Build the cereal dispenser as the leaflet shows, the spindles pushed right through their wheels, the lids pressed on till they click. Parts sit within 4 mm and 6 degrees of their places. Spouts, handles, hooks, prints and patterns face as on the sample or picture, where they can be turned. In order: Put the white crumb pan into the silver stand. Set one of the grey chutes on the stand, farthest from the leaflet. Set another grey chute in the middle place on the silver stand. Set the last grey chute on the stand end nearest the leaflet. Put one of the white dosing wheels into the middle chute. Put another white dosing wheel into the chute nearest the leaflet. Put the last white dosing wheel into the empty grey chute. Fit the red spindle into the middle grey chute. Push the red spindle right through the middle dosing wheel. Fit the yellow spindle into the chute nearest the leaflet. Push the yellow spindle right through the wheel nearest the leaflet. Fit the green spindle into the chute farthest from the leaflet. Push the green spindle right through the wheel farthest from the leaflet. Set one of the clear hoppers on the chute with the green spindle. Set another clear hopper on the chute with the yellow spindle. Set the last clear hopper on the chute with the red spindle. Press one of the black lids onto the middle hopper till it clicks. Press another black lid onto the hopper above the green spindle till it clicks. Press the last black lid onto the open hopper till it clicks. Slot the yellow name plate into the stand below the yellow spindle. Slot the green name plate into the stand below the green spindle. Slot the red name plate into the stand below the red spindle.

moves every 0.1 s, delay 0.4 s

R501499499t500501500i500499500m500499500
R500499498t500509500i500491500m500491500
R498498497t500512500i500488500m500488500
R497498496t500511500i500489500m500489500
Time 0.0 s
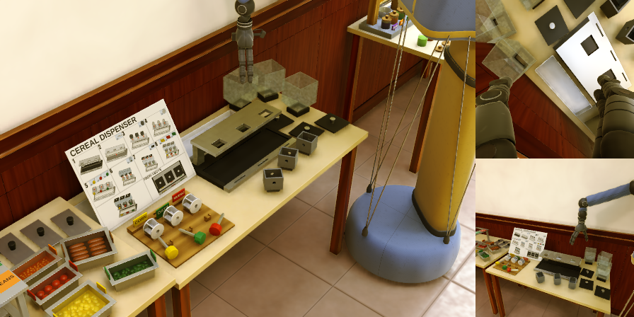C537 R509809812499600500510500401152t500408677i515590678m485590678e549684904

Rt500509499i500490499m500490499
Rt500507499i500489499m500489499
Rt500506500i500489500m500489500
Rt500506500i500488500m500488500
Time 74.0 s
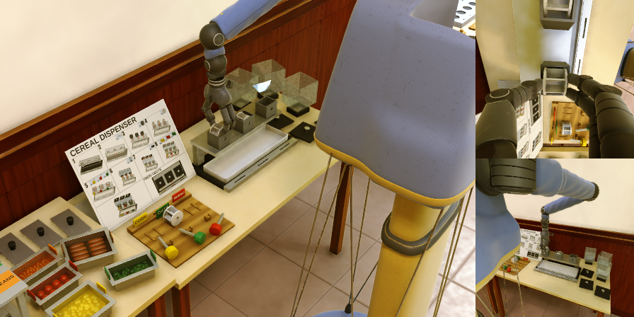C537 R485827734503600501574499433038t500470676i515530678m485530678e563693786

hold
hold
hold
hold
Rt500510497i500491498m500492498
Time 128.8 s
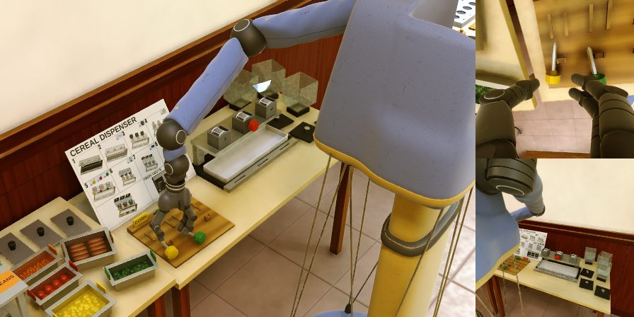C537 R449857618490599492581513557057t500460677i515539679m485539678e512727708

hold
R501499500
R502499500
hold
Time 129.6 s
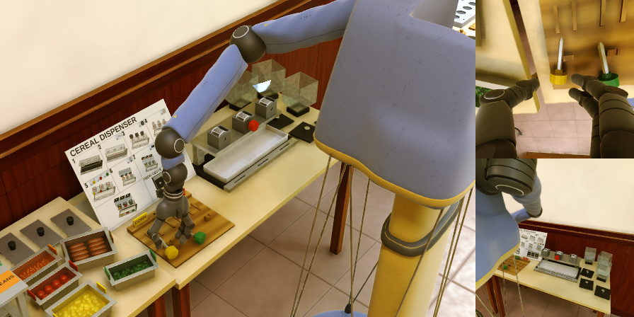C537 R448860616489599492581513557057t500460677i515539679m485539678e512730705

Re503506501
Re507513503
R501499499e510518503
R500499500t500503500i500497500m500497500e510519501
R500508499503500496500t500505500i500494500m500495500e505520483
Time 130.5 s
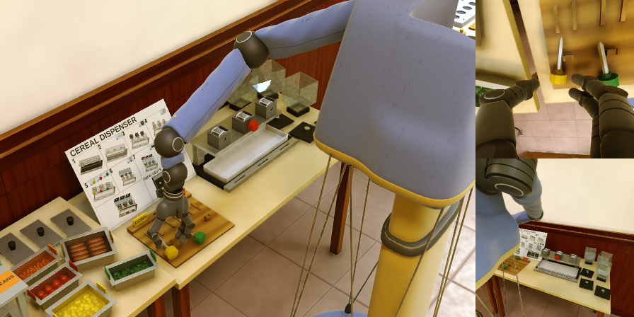C537 R448860616489599492581514557056t500460677i515539679m485538678e516736706

Rt500505500i500494500m500495500
Rt500505500i500494500m500495500
Rt500505500i500494500m500495500
Rt500505500i500494500m500495500
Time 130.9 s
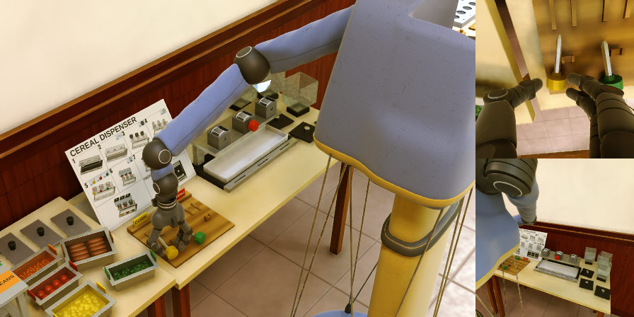C537 R448868615499600498582502557045t500466677i515533679m485533678e515743692

Rt500505500i500494500m500495500
Rt500501500i500498499m500495500
Rt500505498i500495498m500496499
Rt500506498
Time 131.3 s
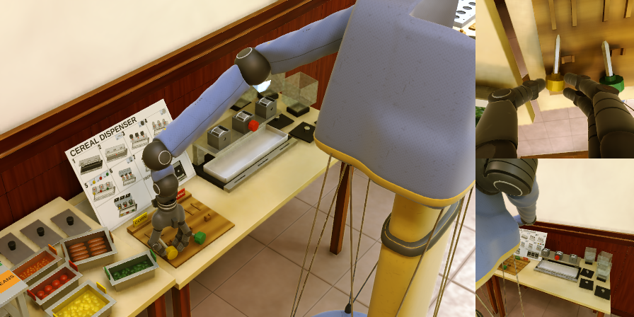C537 R448868615499600499582502557031t500473677i515525679m485527678e516743692

Rt500507498i500495499
Rm500496499
hold
Rt500504499i500497499m500497499
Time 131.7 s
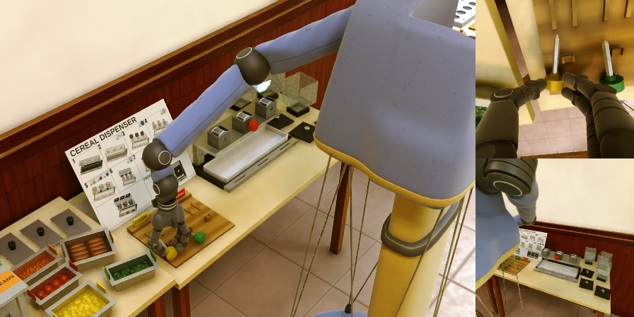C537 R448868615499600499582501557027t500474677i515522678m485524679e516743692

Rt500501500i500499500m500499500
R501500500500500501500t500499500i500501500m500501500
R501502500498500503500t500497500i500503500m500503500
R502505500497501504500t500496500i500504500m500504500
R502507500497501504500t500494500i500507500m500506500
R501508499498500503500t500490500i500512500m500510500
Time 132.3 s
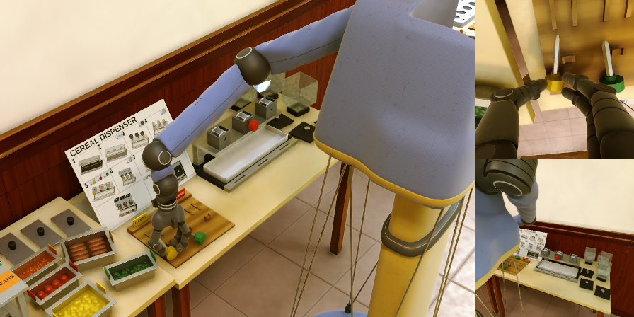C537 R448868615499600499582502557026t500475677i515522679m485524679e516743692

R501506500t500491499i500511499m500509499
R501504500t500495500i500505500m500504500
R501501500t500500499m500499500
Rt500502500i500498500m500498500
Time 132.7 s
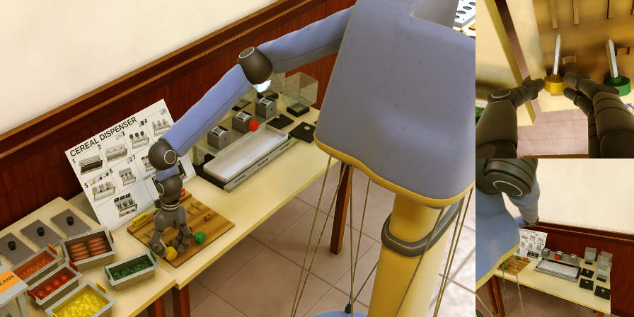C537 R448870615494600496582507557037t500469677i515527679m485529678e518745696

Rt500502500
hold
Rt500504500i500495500m500495500
Rt500504500
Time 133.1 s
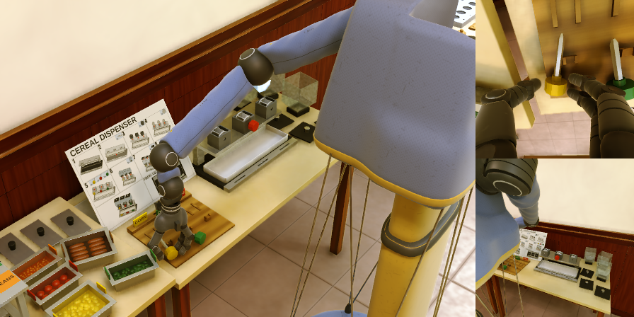C537 R448872615494600495582508557050t500463676i515535678m485535678e518746697

Rt500505500i500495500m500495500
Rt500504500i500495500m500495500
Rt500504500i500495500m500495500
Rt500499500i500495500m500500499
Rt500502500i500499500m500498500
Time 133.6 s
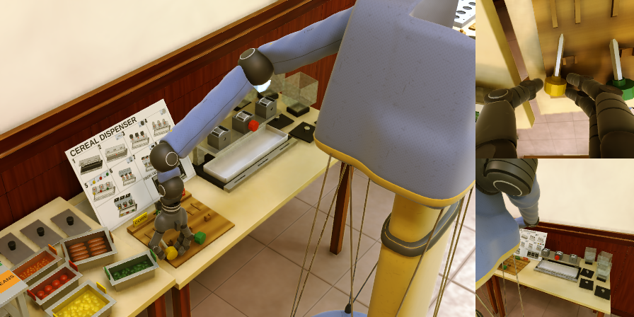C537 R448872615493600495582508557040t500468676i515530678m485530678e518746697

Rt500509497i500494498m500493498
Rt500516495i500491497m500489497
Ri500490497m500489497
Ri500490497m500488497
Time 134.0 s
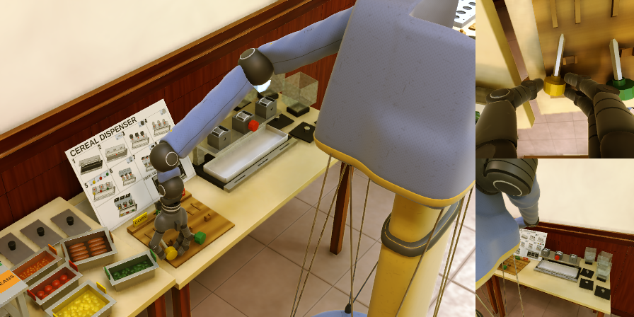C537 R448872615493600495582508557037t500468677i515526678m485528678e518746697

Rt500516495i500488496m500486496
Rt500518495i500487496m500485496
Rt500519494m500484495
hold
R501496500
R501488500
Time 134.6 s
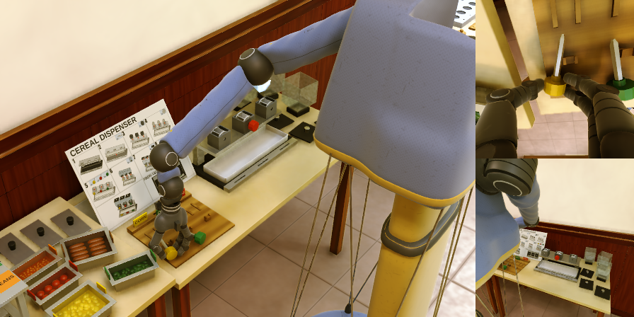C537 R448872615493600495582508557033t500471676i515525678m485527678e518746697

R504479504500499500500
R511473515500498500500
R519471527500497500500
R525474536500496500500
R528478540500495499500
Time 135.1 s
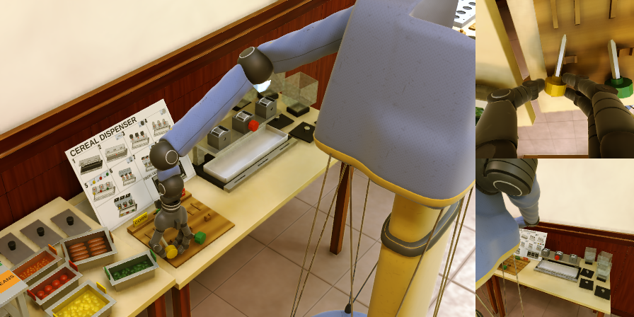C537 R448869615493600495582508557030t500472676i515522677m485528678e518745697

R529482542501495499500
R530483542501495499500
R530485543501495499500
R530486542500494499500
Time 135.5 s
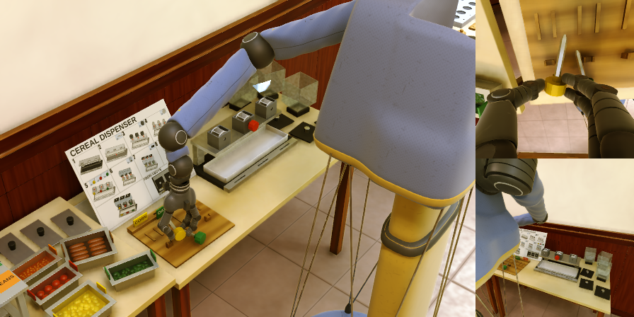C537 R456859627493600495579509561030t500472676i515522677m485528678e520740713

R530486543500494499500i500492497m500482494
R530486544501494499500
R530486543501494499500
R529486541501495499500
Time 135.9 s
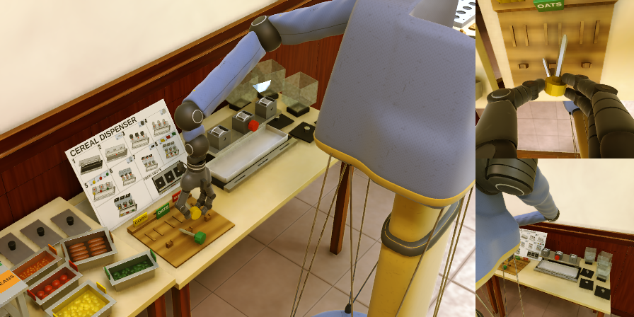C537 R466853643493600496575508566030t500472676i515522677m485528678e528734734

R529486542500495499500
R529486542500495499500
R529485543501495499500
R529486542501495499500
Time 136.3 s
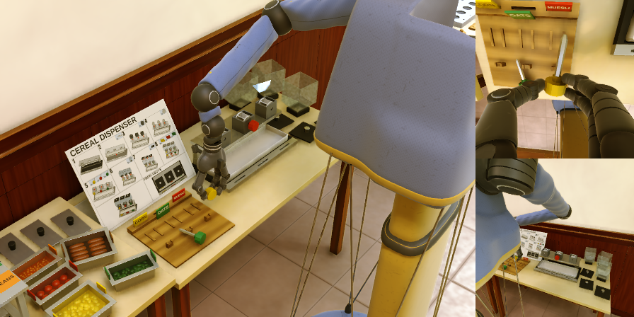C537 R480846664494600496568507573030t500472676i515522677m485528678e539728752

R529486542500496500500
R529486541500498500500
R530486542
R528487542
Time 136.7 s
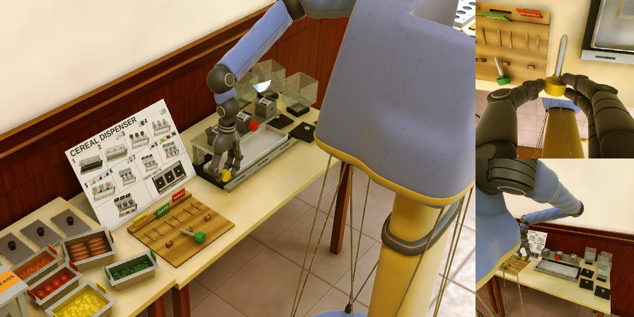C537 R493841682494600496562507578030t500472676i515522677m485528678e552722769

R523490538
R517496531
R508505520
R500510510
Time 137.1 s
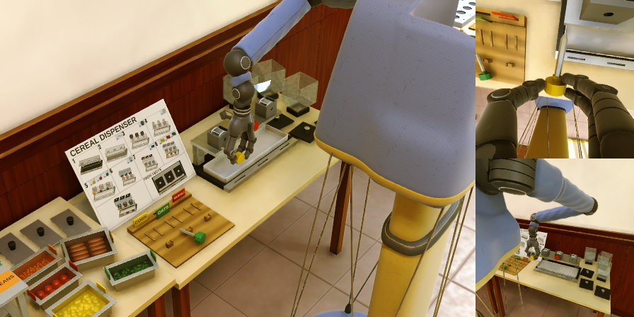C537 R505835701494600496560507580030t500472676i515522677m485528678e569715783

R497508503
R498503500
R499500499
R500500499
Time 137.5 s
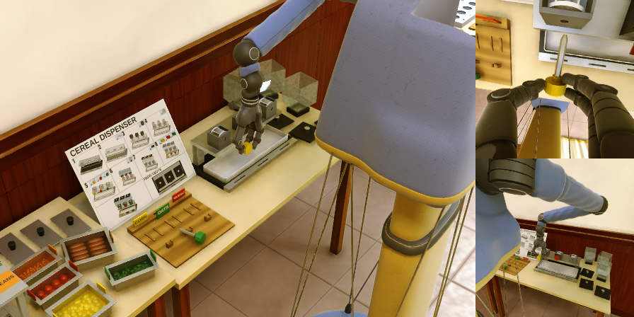C537 R510835713494600496560507580030t500472676i515522677m485528678e582712791

hold
hold
hold
Ri500493498
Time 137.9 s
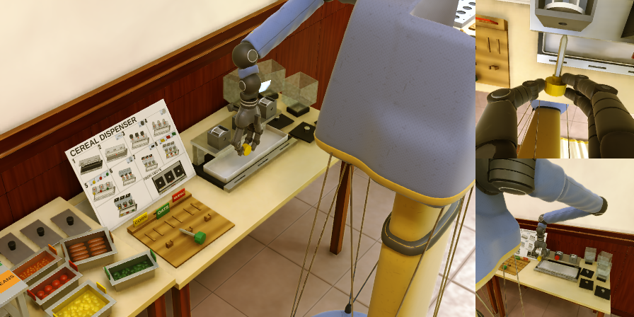C537 R509837713495600496560507580030t500472676i515522677m485528678e583713791

hold
R499498498
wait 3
R500499499500499500500
R498498500500498500500
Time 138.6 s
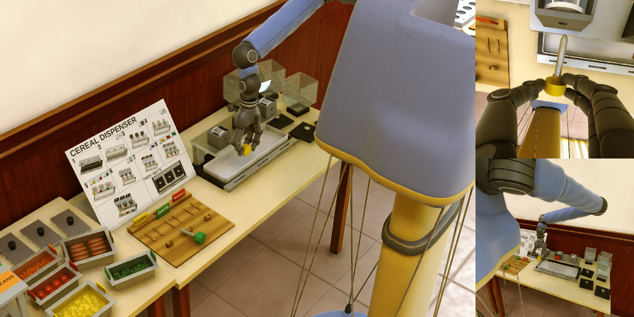C537 R509838713495600496560507580030t500472676i515522677m485528678e582713791

R496498501500498499500
R495497501500498499500
R496498501500498500500
R496498502500498500500
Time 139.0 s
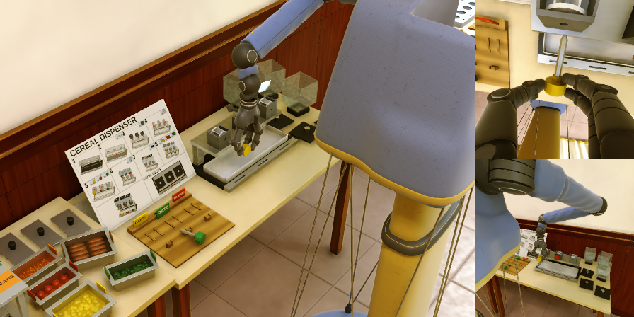C537 R509838713495600496559507580030t500472676i515522677m485528678e582713791

R496499503
R496498503
R496499502
R496499502
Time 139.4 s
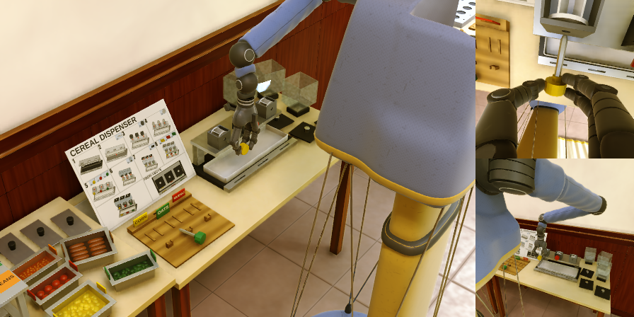C537 R507837714496600495557506582030t500472676i515522677m485528678e581712790

R495499502
R495498503
R496498503
R496498502
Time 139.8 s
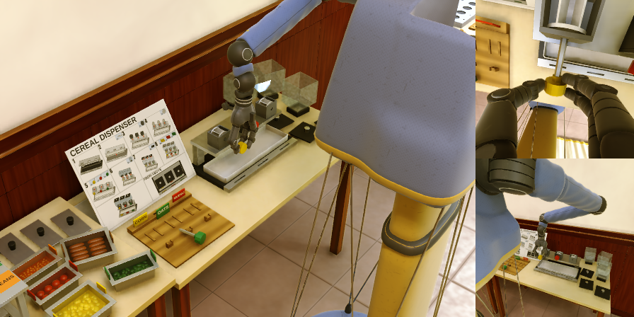C537 R505837716496600495557506582030t500472676i515522677m485528678e581712790

R496499502
R495499503
R495499503
R495498503
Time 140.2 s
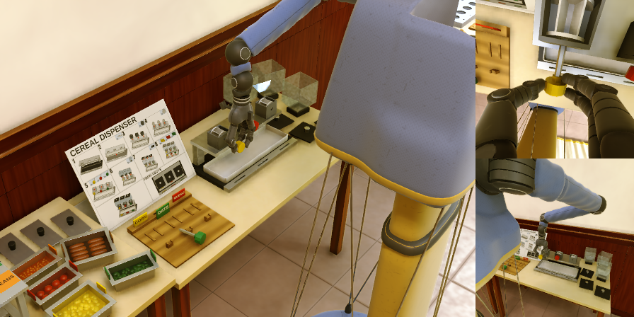C537 R504837718496600495557506582030t500472676i515522677m485528678e580712790

R496498502
R496498503
R496499503
R495499503
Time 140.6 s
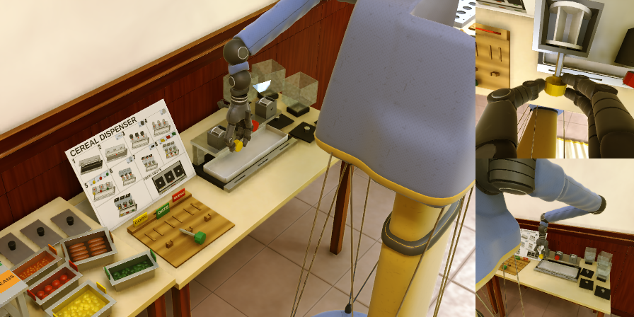C537 R501837719496600495557506582030t500472676i515522677m485528678e580711790

R495499502
R496498502
R496498502
R496499503e498497500
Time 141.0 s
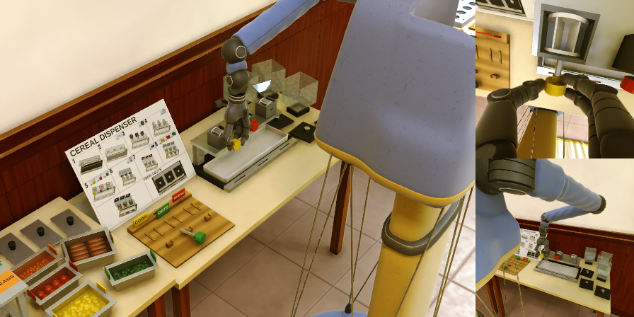C537 R500837721496600495557506582030t500472676i515522677m485528678e579711790

R495499503
R495498503
R496498502
Ri500494498m500481493
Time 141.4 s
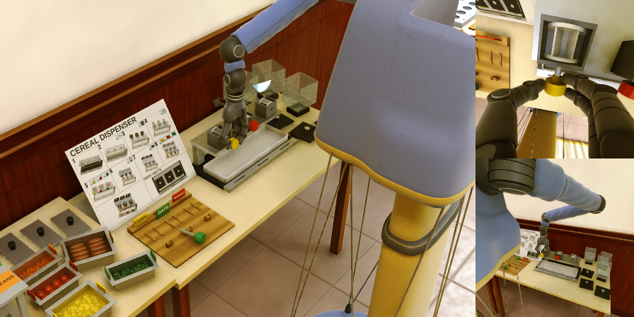C537 R498837722496600495557506582030t500472676i515522677m485528678e579711790

hold
hold
Rt500512496i500496499m500487496
Rt500503499i500499500m500497499
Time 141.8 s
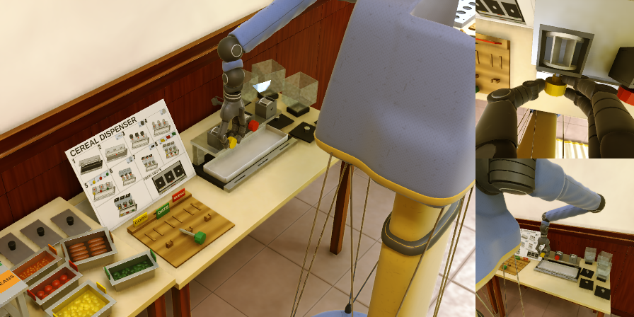C537 R496837724496600495557506582030t500472676i515522677m485528678e578710790

Rt500499500i500501500m500501500
Rt500497500i500502500m500502500
Rt500497500i500504500m500503500
Rt500495500i500508500m500505500
Rt500495500i500512500m500505500
Ri500509500m500503500
Ri500505501
hold
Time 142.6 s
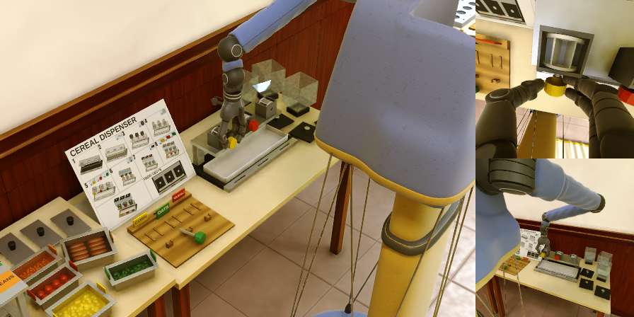C537 R496837724496600495557506582036t500469676i515524677m485531678e578710790

hold
hold
R507500493
R515501489
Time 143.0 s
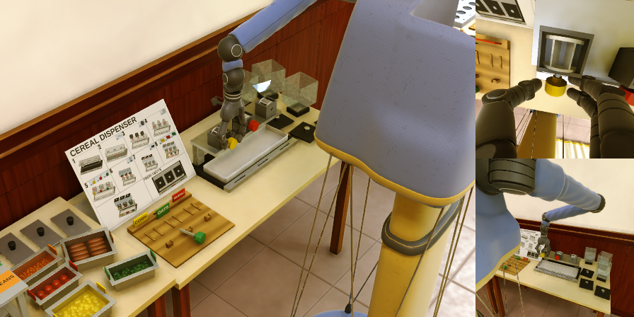C537 R496837724496600495557506582048t500464676i515534677m485535678e578710790

R520501494
R519499504
R516499511
R511499511
R505499508
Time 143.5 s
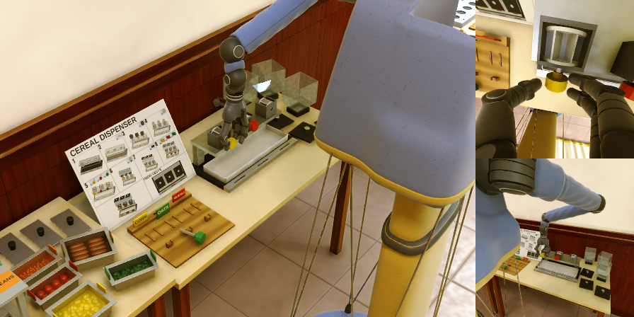C537 R499838722496600495557506582048t500464676i515534678m485535678e579710790

R500499505
R496499503
R495499503
R495499503
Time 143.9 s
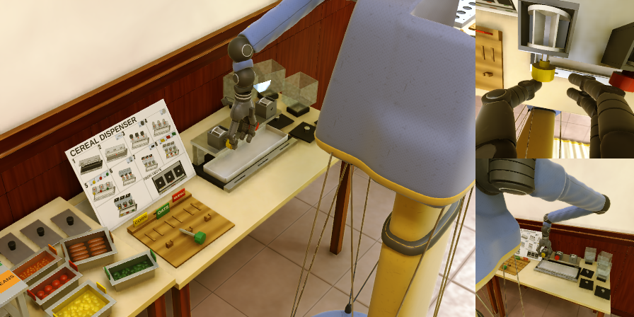C537 R506838726496600495557506582048t500464676i515534678m485535678e586710793

R495499504t500500501
hold
hold
hold
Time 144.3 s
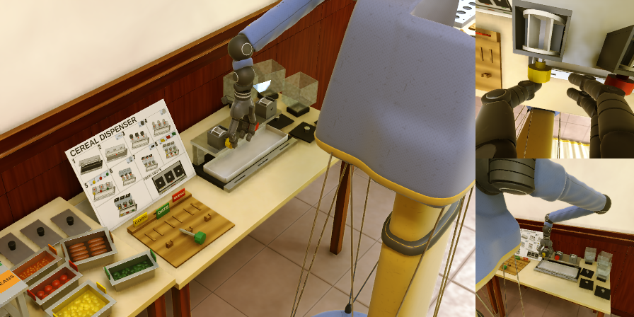C537 R505838728496600495556506582048t500464676i515534678m485535678e586709793

R502489496t500496500i500504500m500504500
R505478493t500495500i500505500
R504471489i500504500
R502472482
